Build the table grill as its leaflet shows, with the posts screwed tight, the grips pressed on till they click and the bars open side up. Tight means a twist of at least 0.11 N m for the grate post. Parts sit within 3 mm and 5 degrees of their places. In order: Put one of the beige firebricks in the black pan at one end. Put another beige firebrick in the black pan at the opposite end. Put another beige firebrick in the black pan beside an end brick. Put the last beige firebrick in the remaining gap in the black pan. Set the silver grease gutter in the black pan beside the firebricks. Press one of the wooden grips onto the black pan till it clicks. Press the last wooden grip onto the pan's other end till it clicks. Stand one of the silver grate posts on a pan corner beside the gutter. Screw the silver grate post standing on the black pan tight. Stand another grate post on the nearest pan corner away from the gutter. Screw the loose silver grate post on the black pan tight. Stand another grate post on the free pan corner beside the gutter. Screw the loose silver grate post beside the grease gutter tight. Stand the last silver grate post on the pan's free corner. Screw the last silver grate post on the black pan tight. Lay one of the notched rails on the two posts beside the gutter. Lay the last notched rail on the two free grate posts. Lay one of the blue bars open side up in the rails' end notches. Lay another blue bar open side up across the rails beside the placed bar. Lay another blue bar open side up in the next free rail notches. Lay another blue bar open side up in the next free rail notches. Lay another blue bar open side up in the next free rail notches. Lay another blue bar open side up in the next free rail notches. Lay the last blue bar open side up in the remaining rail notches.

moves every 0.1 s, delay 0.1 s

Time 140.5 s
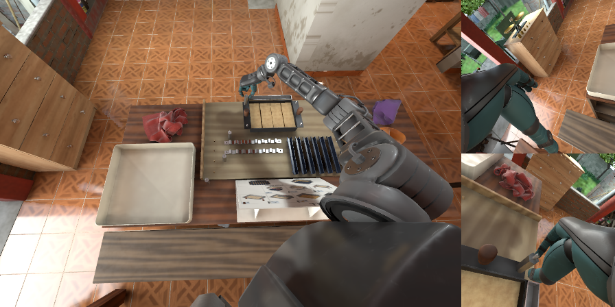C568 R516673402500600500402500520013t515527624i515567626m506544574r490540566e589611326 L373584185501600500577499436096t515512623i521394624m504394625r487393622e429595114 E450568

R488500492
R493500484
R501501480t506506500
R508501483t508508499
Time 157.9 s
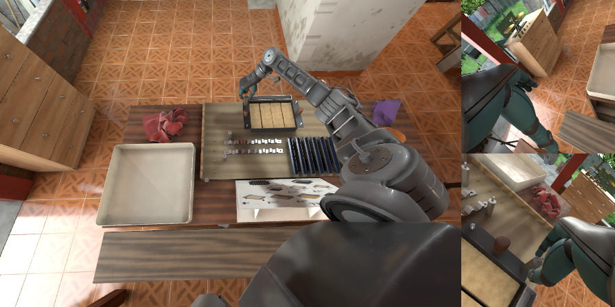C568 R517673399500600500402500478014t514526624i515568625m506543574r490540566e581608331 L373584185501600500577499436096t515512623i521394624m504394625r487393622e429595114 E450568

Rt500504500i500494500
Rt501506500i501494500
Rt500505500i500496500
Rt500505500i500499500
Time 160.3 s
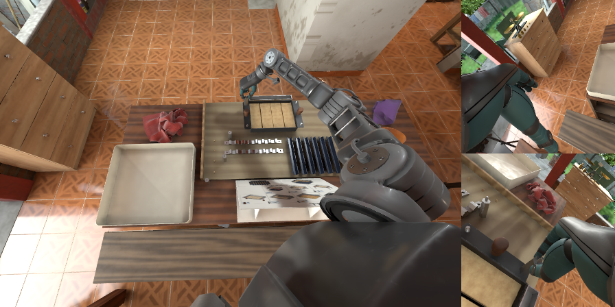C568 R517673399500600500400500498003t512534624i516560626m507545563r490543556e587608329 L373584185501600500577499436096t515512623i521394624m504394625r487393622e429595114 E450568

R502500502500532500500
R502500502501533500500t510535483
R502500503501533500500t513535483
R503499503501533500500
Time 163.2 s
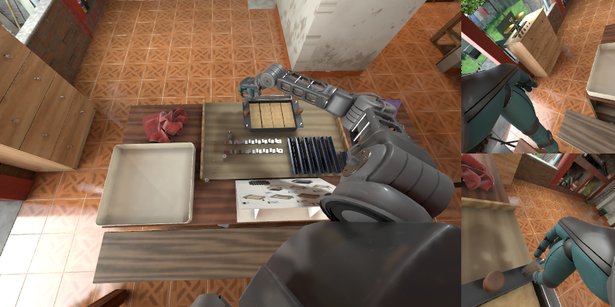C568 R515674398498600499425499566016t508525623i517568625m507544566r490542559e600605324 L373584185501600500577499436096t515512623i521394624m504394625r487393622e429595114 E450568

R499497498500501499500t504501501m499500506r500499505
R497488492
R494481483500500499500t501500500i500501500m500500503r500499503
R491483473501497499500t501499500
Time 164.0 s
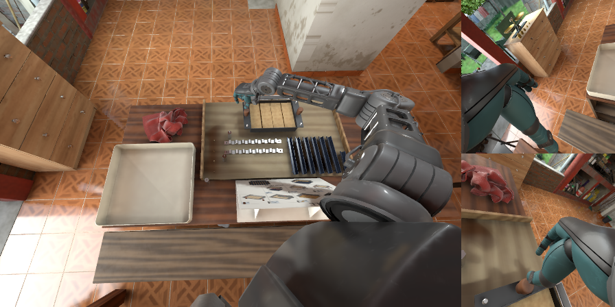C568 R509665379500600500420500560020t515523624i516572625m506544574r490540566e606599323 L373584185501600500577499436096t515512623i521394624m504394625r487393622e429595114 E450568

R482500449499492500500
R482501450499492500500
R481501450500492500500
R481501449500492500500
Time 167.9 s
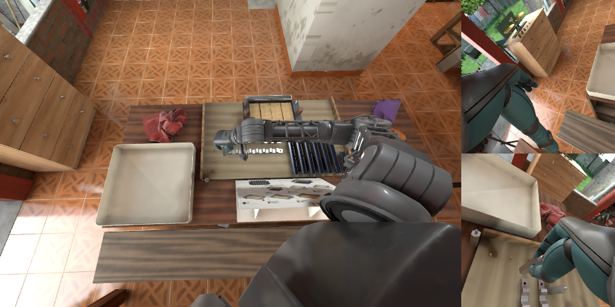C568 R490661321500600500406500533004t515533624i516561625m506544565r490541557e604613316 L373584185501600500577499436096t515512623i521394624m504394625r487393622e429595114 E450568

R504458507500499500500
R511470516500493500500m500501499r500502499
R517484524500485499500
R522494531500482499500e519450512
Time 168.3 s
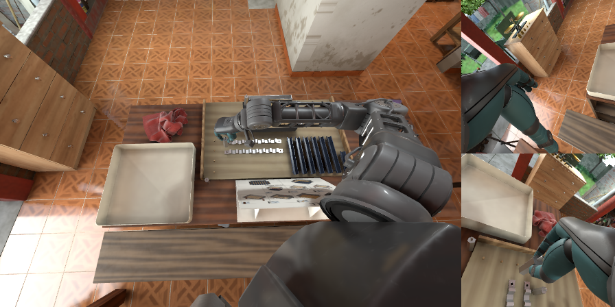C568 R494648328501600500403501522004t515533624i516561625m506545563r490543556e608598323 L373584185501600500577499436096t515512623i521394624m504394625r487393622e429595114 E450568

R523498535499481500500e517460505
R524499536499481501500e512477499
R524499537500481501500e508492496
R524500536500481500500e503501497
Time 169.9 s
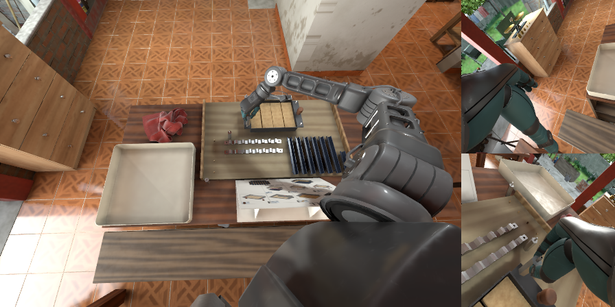C568 R518670364500600500409500459004t515533624i516561625m506545563r490543556e606597325 L373584185501600500577499436096t515512623i521394624m504394625r487393622e429595114 E450568

hold
R500499500499500502500t503516495i502484494
R500499501497500504500
R500502501
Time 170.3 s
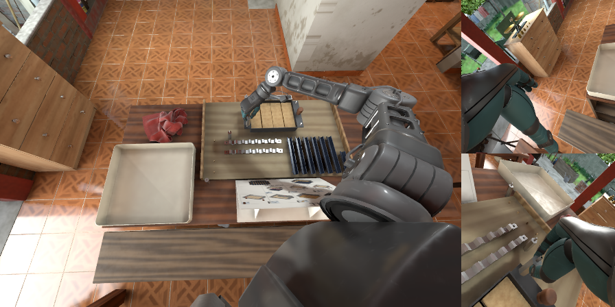C568 R518669364498600498409497459004t516533624i516561625m506545563r490543556e606598324 L373584185501600500577499436096t515512623i521394624m504394625r487393622e429595114 E450568

R500504501
R500506500
R500506500
R500504500
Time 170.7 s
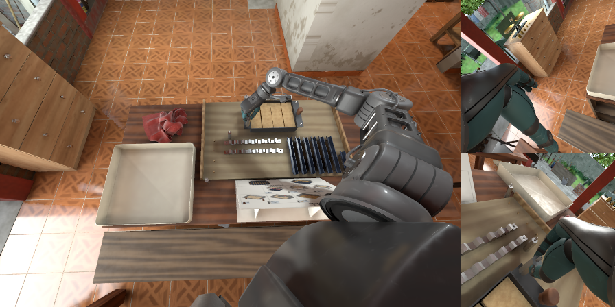C568 R518672364497600497409496459005t516533624i516561625m506545563r490543556e606600324 L373584185501600500577499436096t515512623i521394624m504394625r487393622e429595114 E450568

hold
hold
R501501500499519499500
R501501500499538499500e524474494
R501501500499539499500
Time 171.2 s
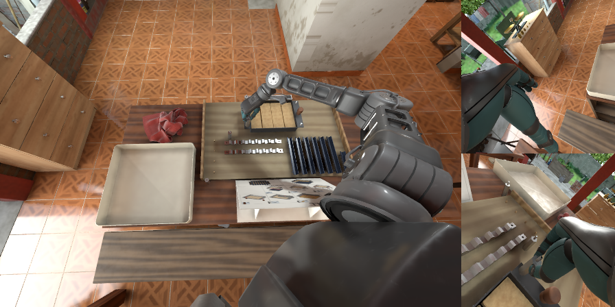C568 R518672364497600497405496469004t516533624i516561625m506545563r490543556e608599323 L373584185501600500577499436096t515512623i521394624m504394625r487393622e429595114 E450568

R501501501499533499500
R500501500500529500500t502512496i501487495e509480500
R499501500500518500500t500505499i500495499
R500501500500507500500t499500500i500501500
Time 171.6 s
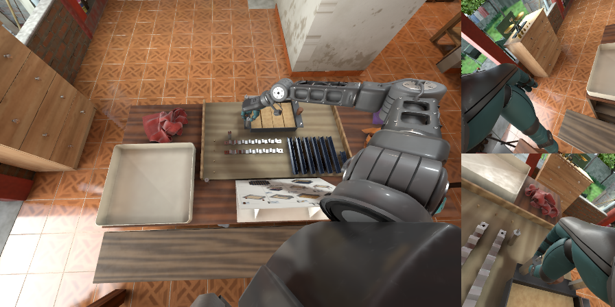C568 R518672364497600497403498524005t516533624i516561625m506545563r490543556e615587322 L373584185501600500577499436096t515512623i521394624m504394625r487393622e429595114 E450568

Rt500498500i501504500
R500501500t500497500i500504500
Ri500503500
R500499500500498500500
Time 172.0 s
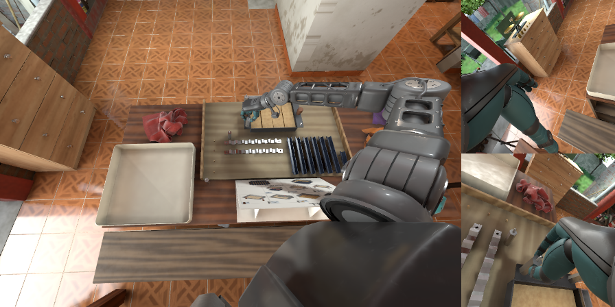C568 R518672364497600497404498527009t515530624i516564625m506545563r490543556e615587322 L373584185501600500577499436096t515512623i521394624m504394625r487393622e429595114 E450568

R500500500500489500500t500499500m500499505r500498504
R500500501501478501500t500499500i499500500m500498507r500499505e495519497
R500499501501472501500t500498500i499500500m500498507r500499505e492534492
R500501499500474500500m500500505r500499505
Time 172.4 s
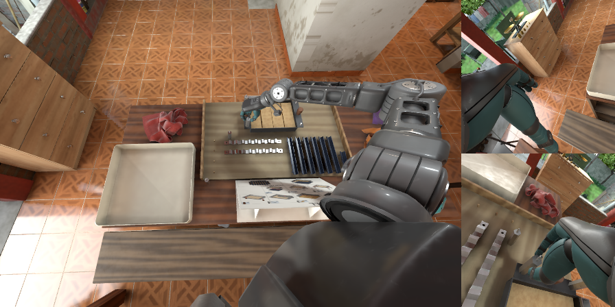C568 R518672365497600498400497505011t515529624i516566625m506543568r490542560e613594321 L373584185501600500577499436096t515512623i521394624m504394625r487393622e429595114 E450568

R498502504502484499500m500501504r500499505e488518501
R497502508503495497500m500500502r500499504e491512501
R491502503m500500502
R487501497
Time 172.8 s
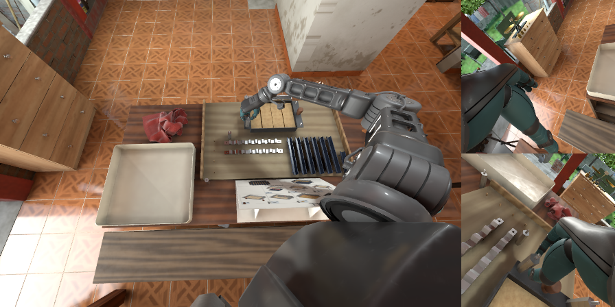C568 R518673366499600500401499485012t515527624i515566625m507543573r490541565e609600321 L373584185501600500577499436096t515512623i521394624m504394625r487393622e429595114 E450568

R492500489
R501500482
R509501482t504506500
R514501488t507508499
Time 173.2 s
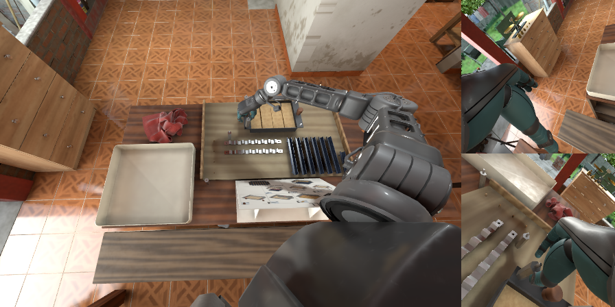C568 R515673363500600501401500486018t510521625i515566625m507543574r490540566e609600321 L373584185501600500577499436096t515512623i521394624m504394625r487393622e429595114 E450568

R516500500500500500500
R515499511t500501500
R508499517t499499500
R500500520m500501501
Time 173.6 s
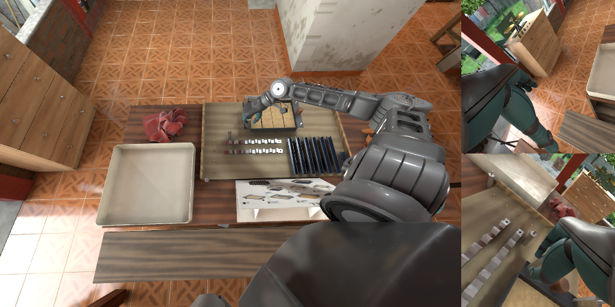C568 R522673362500600500401500485012t516528624i516569626m507543573r490540566e613597319 L373584185501600500577499436096t515512623i521394624m504394625r487393622e429595114 E450568

R492500521t499499500
R486500513i499492499
R483501498i500496499
R485501489i500499500e497499503
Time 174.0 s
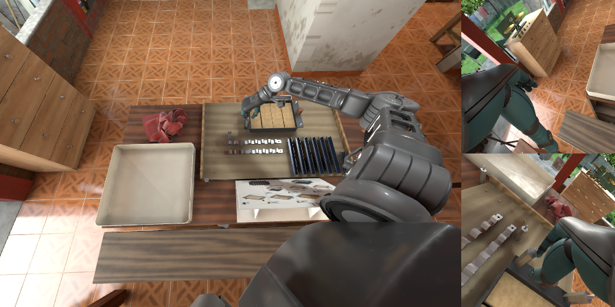C568 R518673368500600500401500485013t515527624i515566625m507544574r490540566e608600321 L373584185501600500577499436096t515512623i521394624m504394625r487393622e429595114 E450568

R493500484i500501500
R501499481
R509501481t505504500
R514501487t508507500
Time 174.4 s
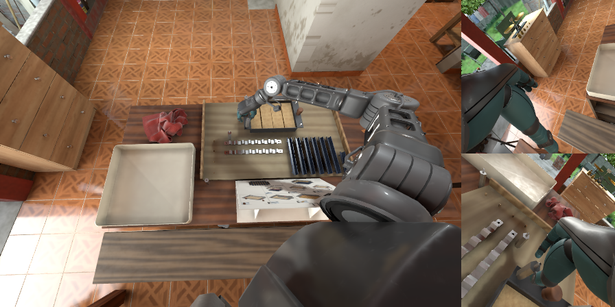C568 R515673363501600501401501486018t509522625i515566625m507544575r490540566e609598322 L373584185501600500577499436096t515512623i521394624m504394625r487393622e429595114 E450568

R517500500
R515499511t501501500
R507500517t499499500
R499500521
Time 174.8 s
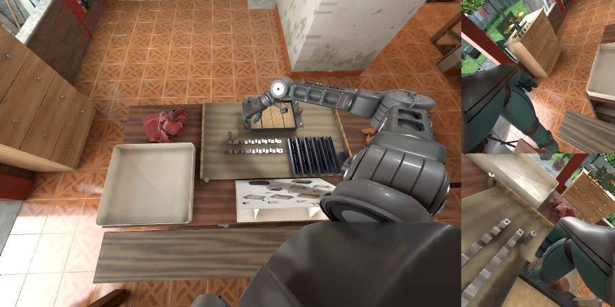C568 R522673362500600500401500485012t516528625i515568626m507544574r490540566e613595319 L373584185501600500577499436096t515512623i521394624m504394625r487393622e429595114 E450568

R492500521m499499500
R487500512i500492499
R483500498
R485500490i500499500
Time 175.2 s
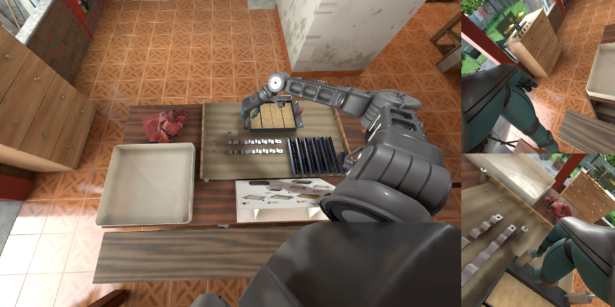C568 R517673368500600500401500485012t515527625i515566625m506543574r490540566e607599322 L373584185501600499577499436096t515512623i521394624m504394625r487393622e429595114 E450568

R493500484
R501501480
R509501481t505504500e513485497
R514501487t508507499
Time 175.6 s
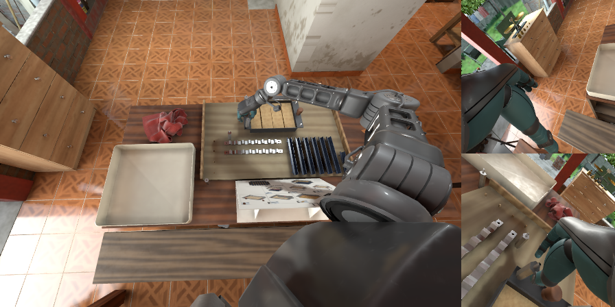C568 R516673362500600500401501486018t510521625i515566625m506543574r490540566e611596322 L373584185501600500577499436096t515512623i521394624m504394625r487393622e429595114 E450568

R516500501
R515500511t501501500
R508500517t499499500
R500500519
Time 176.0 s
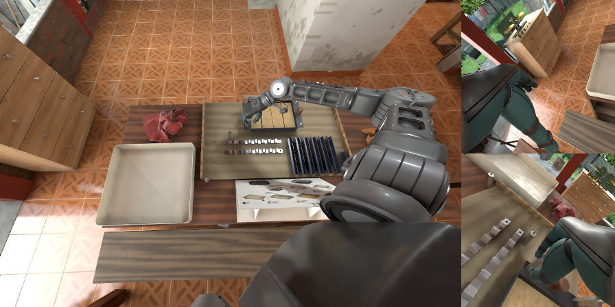C568 R521673362500600500401500486012t516528624i516567626m506543574r490540566e613594320 L373584185501600500577499436096t515512623i521394624m504394625r487393622e429595114 E450568

R493499517m501501500
R489500507i499492498
R491501499
Ri500499500
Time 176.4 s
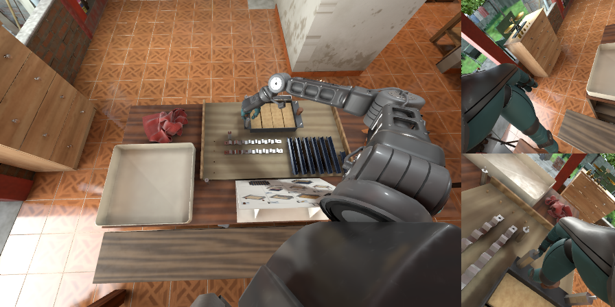C568 R519673367500600500401500485012t515528624i515567625m507544574r490540566e609597322 L373584185501600500577499436096t515512623i521394624m504394625r487393622e429595114 E450568

hold
Ri500501500
R498500500
R492500499
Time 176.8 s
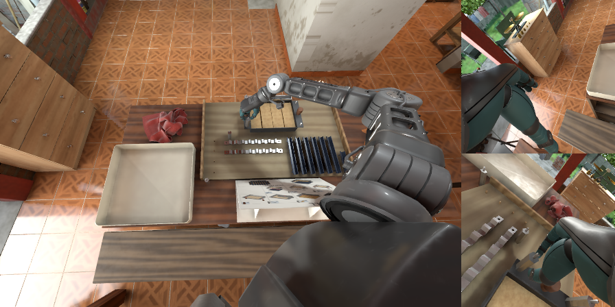C568 R518673366500600500401500486012t515527624i515566625m507544574r490540566e609597322 L373584185501600500577499436096t515512623i521394624m504394625r487393622e429595114 E450568

R488500496
R492500488
R501500482t501502500
R509501482t504505500e513483498
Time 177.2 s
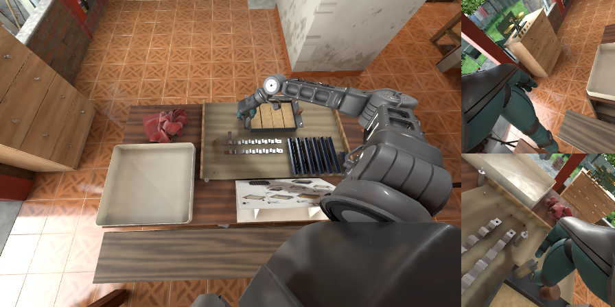C568 R515673364501600501401501485018t510522624i515566625m507544574r490540566e609597322 L373584185501600500577499436096t515512623i521394624m504394625r487393622e429595114 E450568

R514501487t507507500e513483497
R516499500t504506500
R515499510t501501500
R508500517t499499500
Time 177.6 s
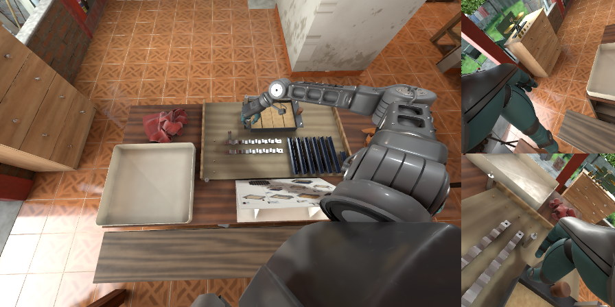C568 R520673360500600500401500486012t516528625i515566625m507544574r490540566e613592321 L373584185501600500577499436096t515512623i521394624m504394625r487393622e429595114 E450568

R499500521
R492500521i499495500
R487500513i500492500
R483501498i500497500
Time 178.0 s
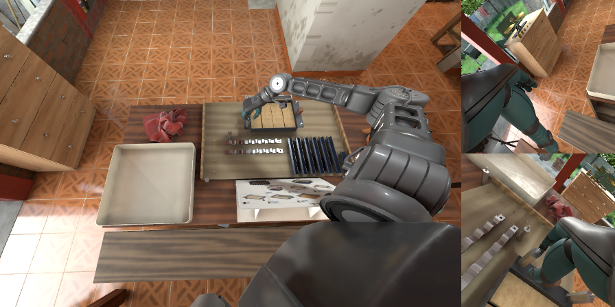C568 R519673368500600500401500485013t515527625i515567625m507544574r490540566e608597323 L373584185501600500577499436096t515512623i521394624m504394625r487393622e429595114 E450568

R485500489
R493500483i500501500
R501500481
R509501482
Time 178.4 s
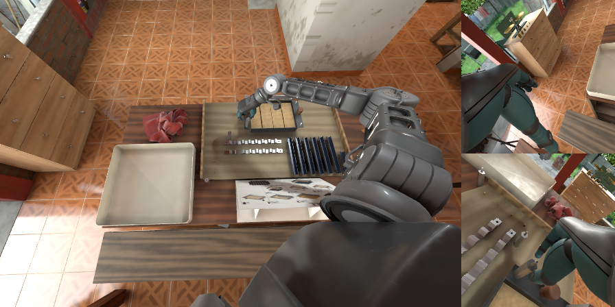C568 R515673365500600501401500486015t510524625i515566625m507544574r490540566e608597323 L373584185501600500577499436096t515512623i521394624m504394625r487393622e429595114 E450568

R514501487t508507499e513483497
R516500500e509487498
R515499511t501501500
R508499517
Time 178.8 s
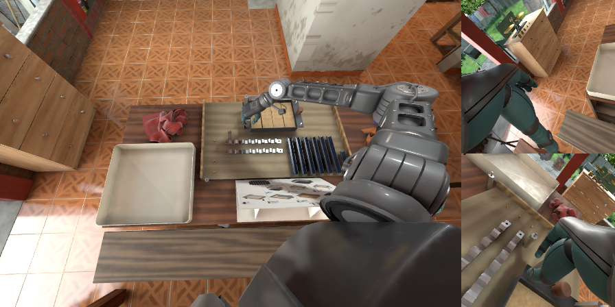C568 R520673360500600500401500486012t516528624i515566626m507544574r490540566e613591322 L373584185501600500577499436096t515512623i521394624m504394625r487393622e429595114 E450568

R499500520t499499500
R492500521i499495499
R487500513i499492498
R483500499i500496499
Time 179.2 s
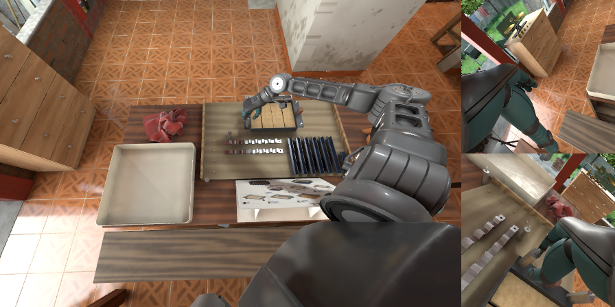C568 R519673368500600500401500485013t515527624i515567626m507544574r490540566e608595324 L373584185501600500577499436096t515512623i521394624m504394625r487393622e429595114 E450568

R484500489i500499500
R493500483i500501500
R502500481
R509501482t505504500
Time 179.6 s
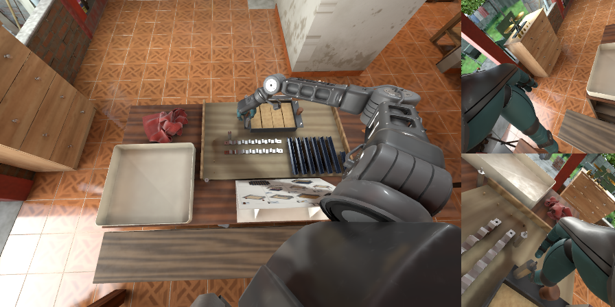C568 R515673364500600501401501485017t509523624i515566625m507544574r490540566e609594324 L373584185501600500577499436096t515512623i521394624m504394625r487393622e429595114 E450568

R514501487t508507500e512481498
R516500500e509486498
R515499511t501501500e504496498
R507500516t499499500e498505500
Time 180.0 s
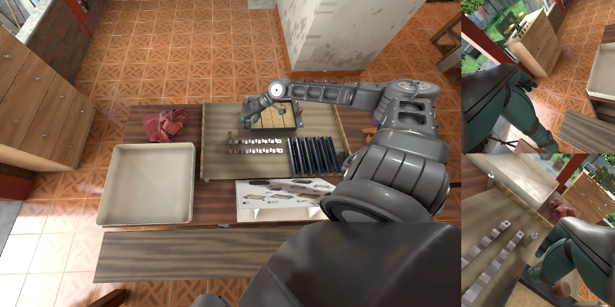C568 R521673361500600500401500486011t517529624i515567625m507544574r490540566e613589323 L373584185501600500577499436096t515512623i521394624m504394625r487393622e429595114 E450568

R500500520e492509504
R493500521t499499500i500495500e488512505
R487500513i500492499e487512505
R483501499
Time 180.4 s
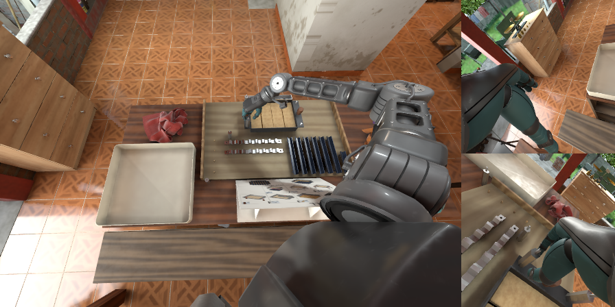C568 R520673367500600500401500485014t516528624i515569626m507544574r490540566e610592324 L373584185501600500577499436096t515512623i521394624m504394625r487393622e429595114 E450568

R484500489i500499500
R492500483i500501500
R501500481
R510501482t505504500
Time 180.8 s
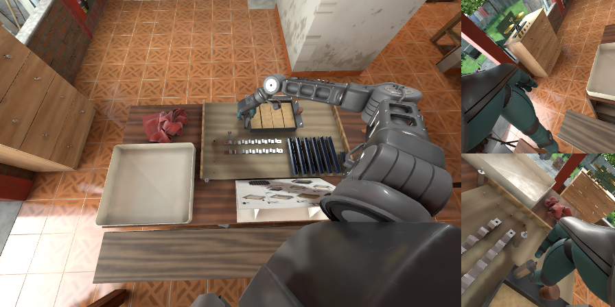C568 R515673364500600501401501485017t509523625i515566625m507544574r490540566e609593325 L373584185501600500577499436096t515512623i521394624m504394625r487393622e429595114 E450568

R515501487t508507499
R516500500
R514499511t501501500
R507500516t499499500
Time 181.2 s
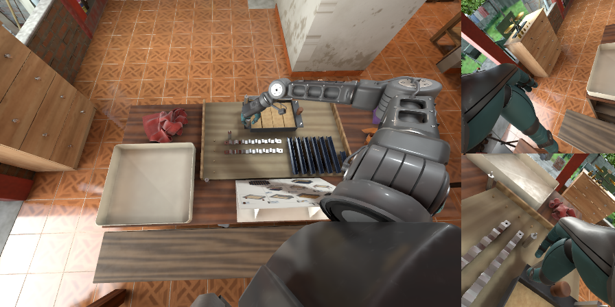C568 R521673361500600500401500486011t516529624i515566625m507544574r490540566e612588324 L373584185501600500577499436096t515512623i521394624m504394625r487393622e429595114 E450568

R500500519
R493499516i499495499
R489500506i499492499
R491501500i500494499
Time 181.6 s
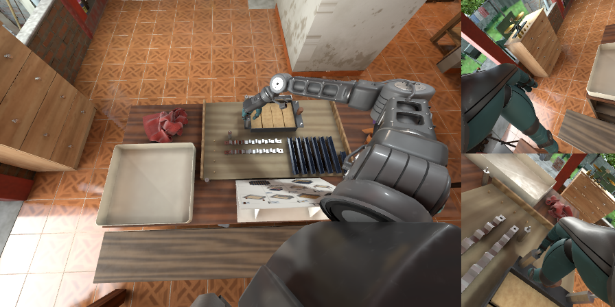C568 R520673367500600500401500485014t516527624i515570626m507544574r490540566e610591324 L373584185501600500577499436096t515512623i521394624m504394625r487393622e429595114 E450568

Ri500499500
Ri500501500
hold
R498500499
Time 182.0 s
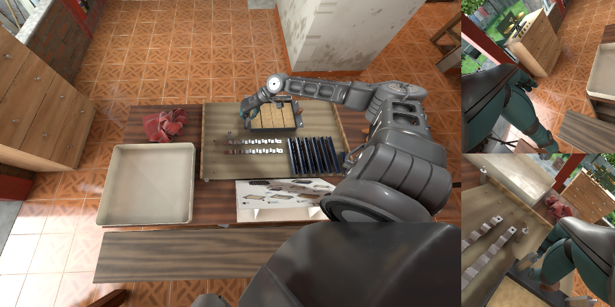C568 R518673367500600500401500486012t516527624i515565625m507544574r490540566e609593325 L373584185501600500577499436096t515512623i521394624m504394625r487393622e429595114 E450568

R492500498
R488500495
R492500488e500495502
R501500483
